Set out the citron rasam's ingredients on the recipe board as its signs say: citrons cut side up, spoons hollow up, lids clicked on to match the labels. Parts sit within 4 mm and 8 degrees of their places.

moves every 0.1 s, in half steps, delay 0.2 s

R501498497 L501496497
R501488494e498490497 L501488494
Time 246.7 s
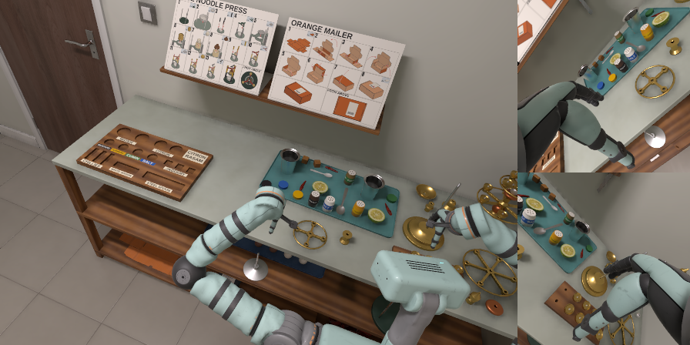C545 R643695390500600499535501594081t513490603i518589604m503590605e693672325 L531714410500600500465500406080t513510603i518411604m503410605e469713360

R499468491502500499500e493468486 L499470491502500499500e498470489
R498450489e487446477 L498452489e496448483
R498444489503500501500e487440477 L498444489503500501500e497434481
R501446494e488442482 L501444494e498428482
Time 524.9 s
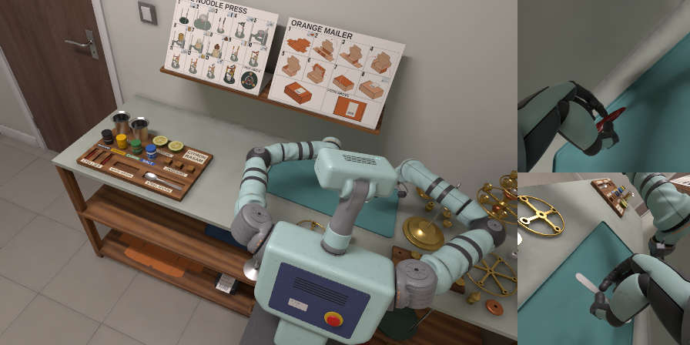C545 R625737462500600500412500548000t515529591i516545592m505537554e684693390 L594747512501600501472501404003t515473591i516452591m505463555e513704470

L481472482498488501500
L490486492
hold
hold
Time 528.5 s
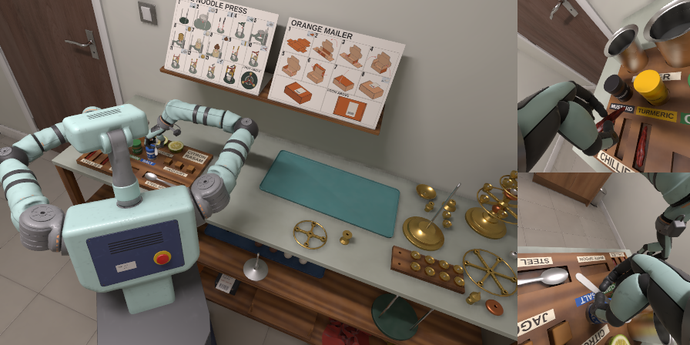C545 R412737509501600500402501480000t515529591i516545592m505537554e505693492 L355740520500600500552500415003t515473591i516452591m505462554e321699442

hold
hold
hold
hold
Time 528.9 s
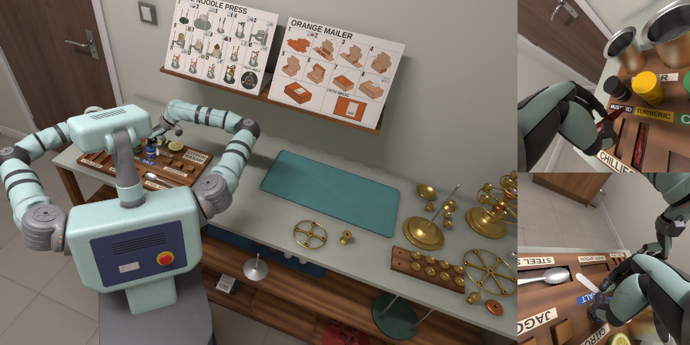C545 R414737509500600500402500480000t515529591i516545592m505537554e505693492 L357740521500600500552500415003t515473591i516452591m505462554e322699442

hold
hold
hold
L493506497500488500500
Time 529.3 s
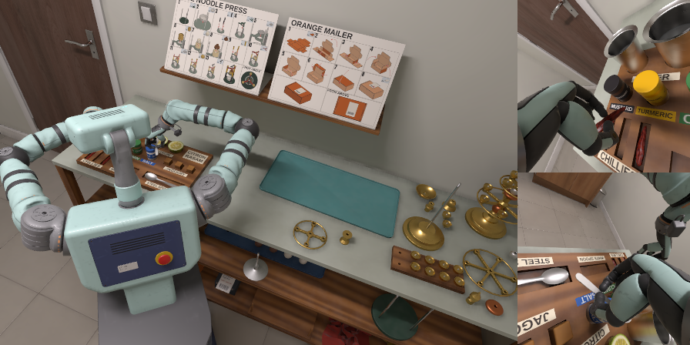C545 R414736509500600500402500480000t515529591i516545592m505537554e505693492 L357740521500600500552500415003t515473591i516452591m505462554e322699442

L487516494500474500500
L483524492500460500500
L480530492500450500500
L478532493500444500500
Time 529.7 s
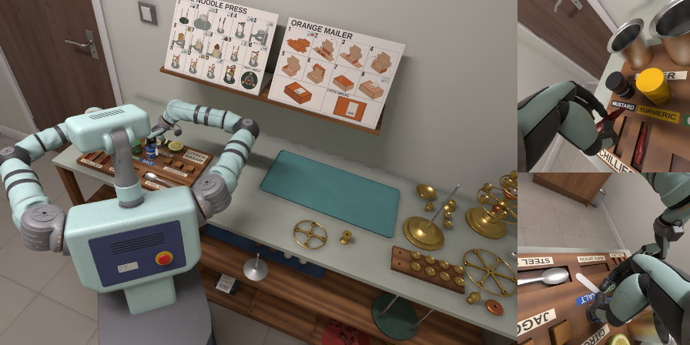C545 R414737509500600500402500480000t515529591i516545592m505537554e505693492 L354744520500600500567500426003t515473591i516452591m505462554e323699443

L480530492500446500500
L483524492501456502500
L486518493501468502500
L491510494500484500500
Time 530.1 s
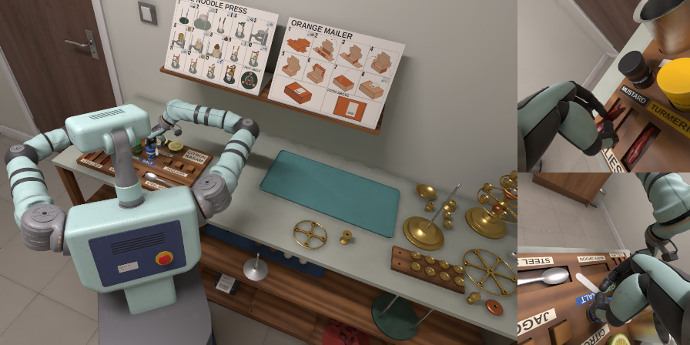C545 R414737509500600500402500480000t515529591i516545592m505537554e505693492 L350751519500600500590500457003t515473591i516452591m505462554e328700446

L495500496500494500500
L501496497
hold
L501498497
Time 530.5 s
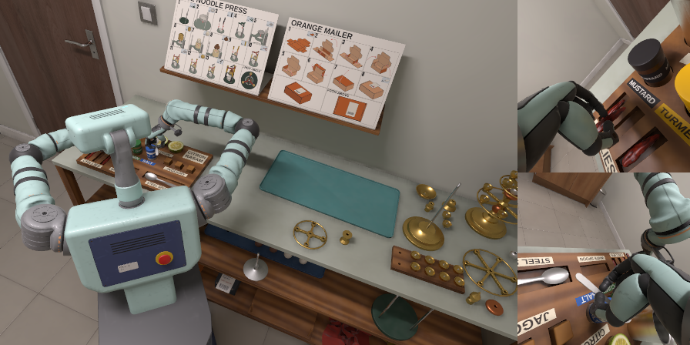C545 R414737509500600500402500480000t515529591i516545592m505537554e505693492 L349753518500600500593500464003t515473591i516452591m505462554e329700447

L499504498500494500500
L500512500500486500500
L501520502500482500500
L500524500500484500500
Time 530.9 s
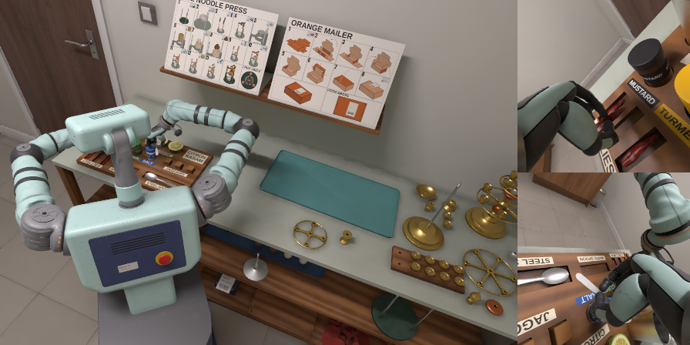C545 R414737509500600500402500480000t515529591i516545592m505537554e505693492 L349754519500600500595500469003t515473591i516452591m505462554e331701448

L501524497500490500500
L501518497
L501514497
L501512497
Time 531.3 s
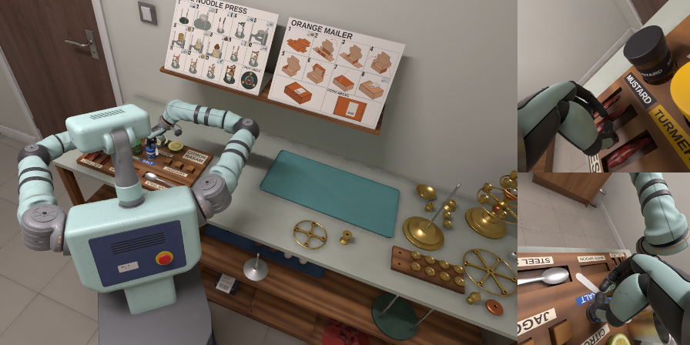C545 R414737509500600500402500480000t515529591i516545592m505537554e505693492 L349759519500600499597500477003t515473591i516452591m505462554e334704450

L501508497
hold
L498496497502500499500
hold
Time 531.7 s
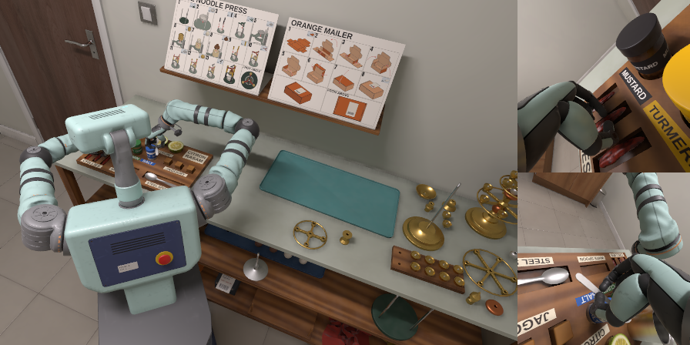C545 R414737509500600500402500480000t515529591i516545592m505537554e505693492 L349762519500600500597500476003t515473591i516452591m505462554e334705450

L501496497
Li500503499
Lt500499500i500501500
R498498497500498500500 Lt500501500i500499500
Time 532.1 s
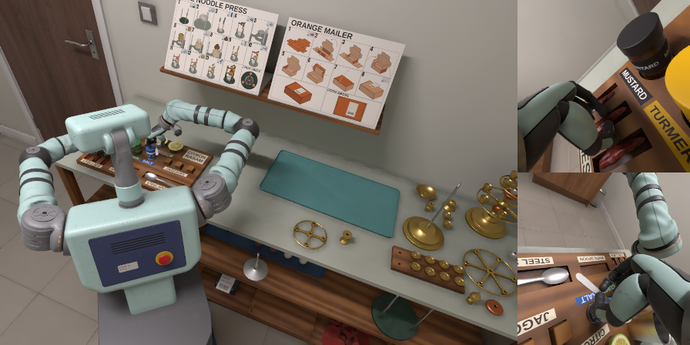C545 R414737509500600500402500480000t515529591i516545592m505537554e505693492 L349762519500600500597500476003t515473591i516452591m505462554e334705450

R487504494500490500500 Lt500502500
R471512493500478500500 Lt500503500i500498500
R458520491500466500500 Lt499505500i499493500m500501503
R450524490502456499500 L498494497t500502500m500500505
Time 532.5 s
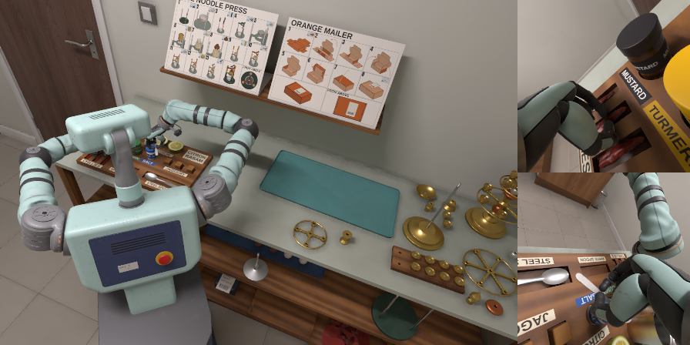C545 R411738509500600500404500472000t515529591i516545592m505537554e501695494 L349762519500600500597500476005t515474591i516451592m505462554e334705450

R446524487502448499500 L498478494500502500500m500501506
R446524487500446500500 L499458484500506500500m500500505
R446524487501446502500 L495442456500520500500
R448526486501446502500 L489434426500534500500m500500502
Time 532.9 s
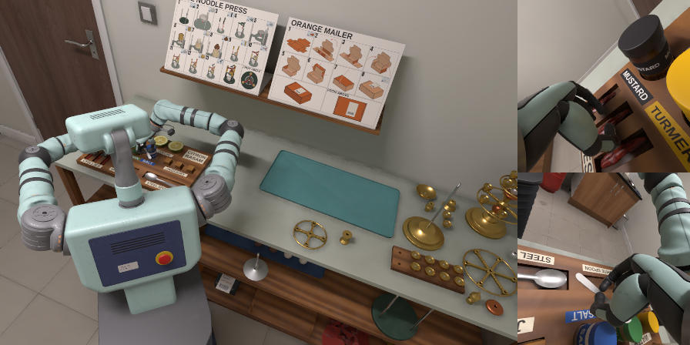C545 R401743507500600500418500442000t515529591i516545592m505537554e484702497 L349759519500600500597500475010t515477591i515445592m505463559e332702449

R447524485502448499500 L486432409500544500500
R446524487502452499500e389526480 L485432404498550501500
R456520491503462501500e404528474 L487432403497552499500
R470516491503472501500e426524475 L488432405497552499500
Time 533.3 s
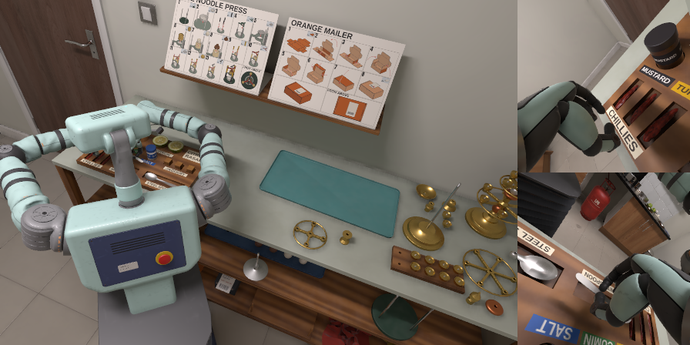C545 R389750505500600499448500415000t515529591i516545592m505537554e462707495 L346746503500600501586501450010t515477591i515445592m505463562e314694433

R486506493502486499500e456512484 L489432407498550501500
R498500497 L490436411498546501500
L493448431498534501500
R504496499501500502500 L496462450498524501500
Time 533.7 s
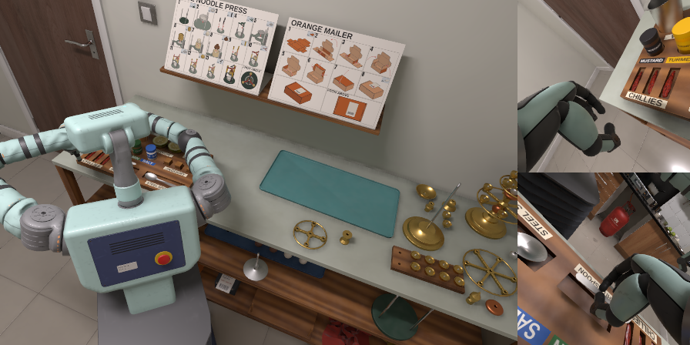C545 R383753503501600500464500407000t515529591i516545592m505537554e452710492 L343730480500600501558501419010t515477591i515445592m505463562e301688411

L499478472
hold
L502496499497500499500
hold
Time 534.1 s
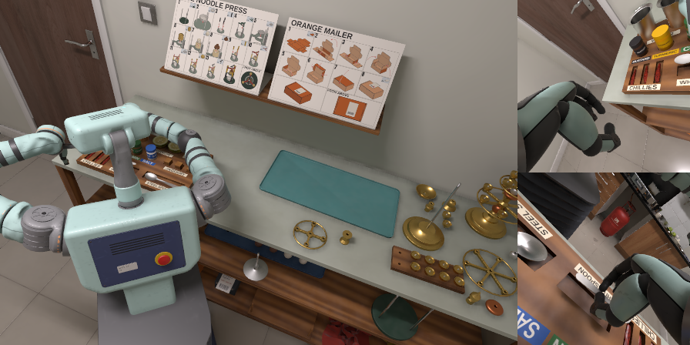C545 R383753504500600500464500407000t515529591i516545592m505537554e453710492 L342725473500600501549501413010t515477591i515445592m505463562e298686402

hold
hold
hold
hold
R503496498
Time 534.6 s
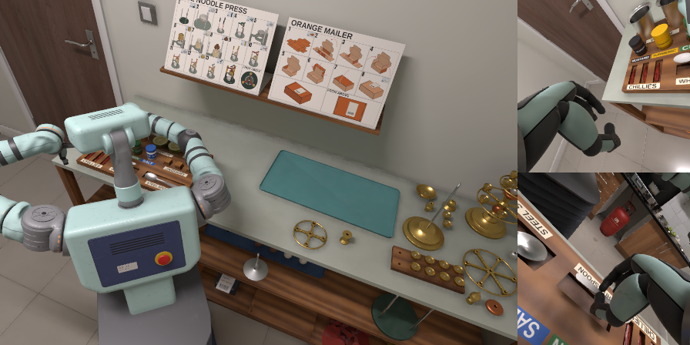C545 R383753504500600500464500407000t515529591i516545592m505537554e453710492 L342725473500600500549500413010t515477591i515445592m505463562e298686402

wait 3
R504502495503504508500
R504510492505506516500
R504518492508508519500
R504524492508508519500
R504524495506504513500
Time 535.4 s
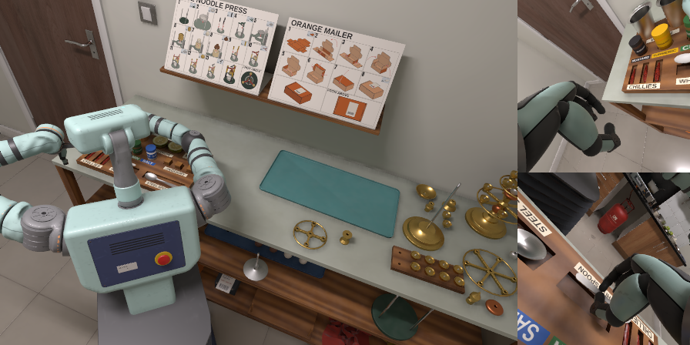C545 R383756503491600504460500408000t515529591i516545592m505537554e460715494 L342725473500600500549500413010t515477591i515445592m505463562e298686402

R502522496
R501518497 L502498499
R502516499
R502508499
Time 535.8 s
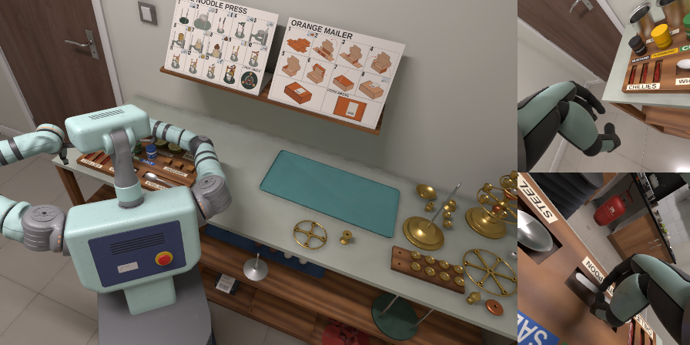C545 R383761502486599507458500409000t515529591i516545592m505537554e463719494 L342725473500600500549500413010t515477591i515445592m505463562e298686402

hold
hold
hold
R503498501
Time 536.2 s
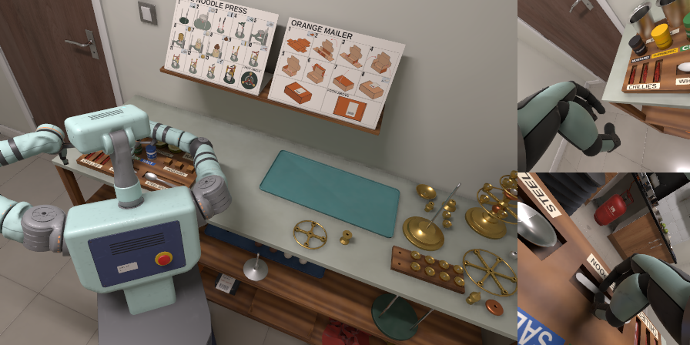C545 R383762502486599507458500409000t515529591i516544592m505537554e463720494 L342725473500600500549500413010t515477591i515445592m505463562e298686402

R504498502
hold
hold
hold
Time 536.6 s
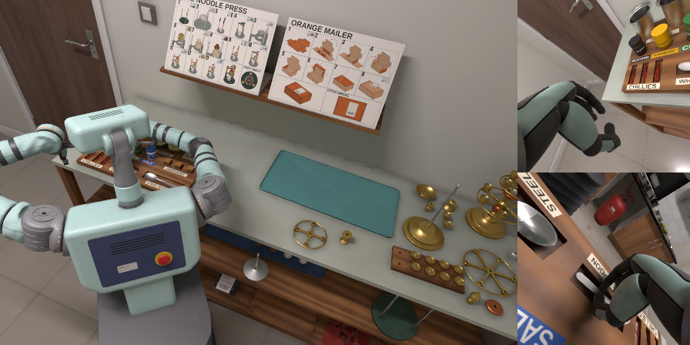C545 R383762503486599507458500409000t515529591i516544592m505537554e463720494 L342725474500600500549500413010t515477591i515445592m505463562e298686402

Rt500503499i500498499
Rt500499500i500499500
Ri500501500
Rt500498500i500502500
Rt500497500i500503500
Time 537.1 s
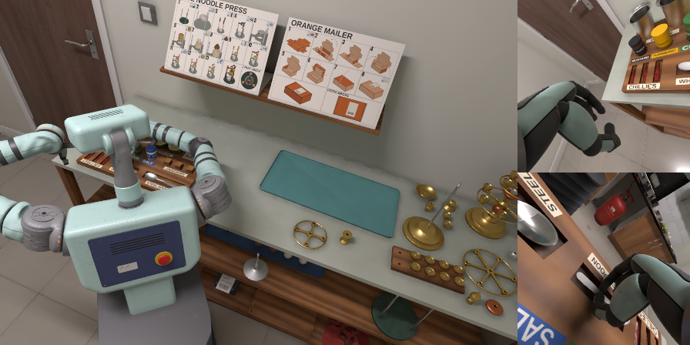C545 R383762503486599507458500409000t515528591i516544592m505537554e463720494 L342725474500600500549500413010t515477591i515445592m505463562e298686402

R503494498500502500500t500496500i499504500
R508476497500504500500t500496499i499510500m500499503
R517456501500510500500t500498500m500500505
R548448504499528498500t500500499i499505500m500499506
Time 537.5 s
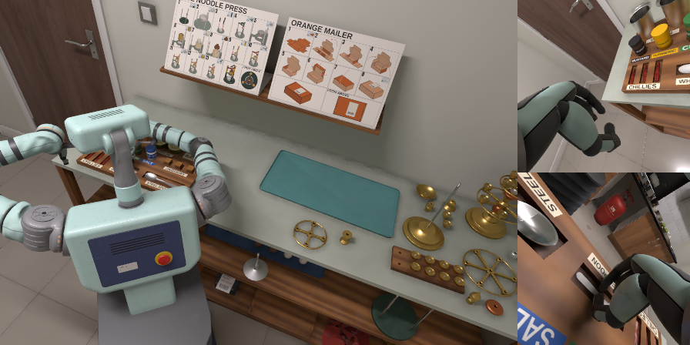C545 R383760503486599507457500410006t515525591i515549591m505537554e464719494 L342725474500600500549500413010t515477591i515445592m505463562e298686402

R577448504496546498500t500501500m500500505
R591450507495556496500
R589452508495560496500t500503500i500498500m500500503
R586454508493560497500t500502499m500500501
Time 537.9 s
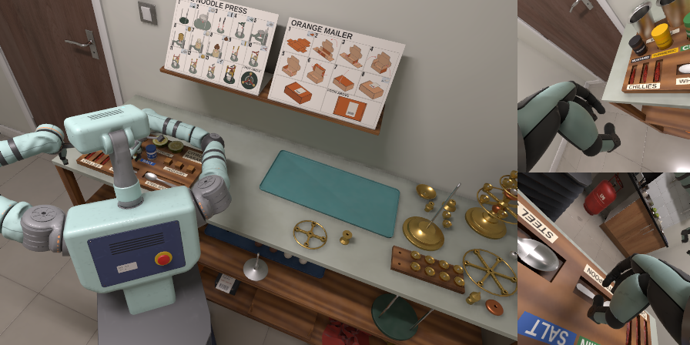C545 R397750504490599509431500427008t515525590i515554591m505536561e484714497 L342725474500600500549500413010t515477591i515445592m505463562e298686402

R584456507492560496500t500501500m500500501e599456480
R582458508492562496500e592450473
R581458507492560498500t500503499i501497499m500500498
R582456508493560500500t500499500i500499500m499500500
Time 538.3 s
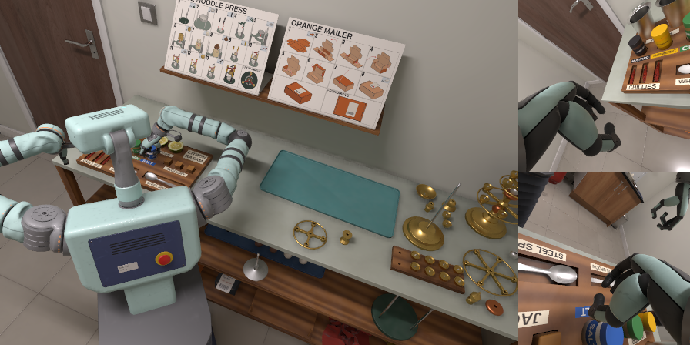C545 R414741506497600508408500461005t515526590i515553591m506536562e508704492 L342725474500600500549500413010t515477591i515445592m505463562e298685402

R585454509493560500500t500501499i500498499m500500499
R588454509493558500500t500499501i500501501m500500501
R586454508493556500500
R571460506494544499500
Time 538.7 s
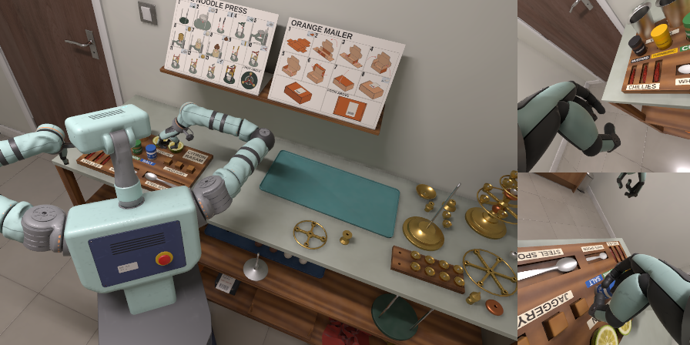C545 R432732508499600504400499506004t515527590i515551591m505536561e526694481 L342725474500600500549500413010t515477591i515445592m505463562e298686402

R551470505496530501500
R528484503497516499500
hold
hold
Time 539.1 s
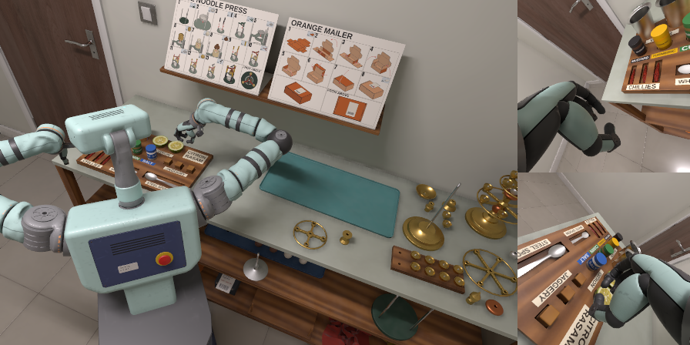C545 R446725510499600500406499535005t515527591i515552592m505536562e535687472 L343725474500600500549500413010t515477591i515445592m505463562e299686402

hold
hold
hold
hold
R498498497
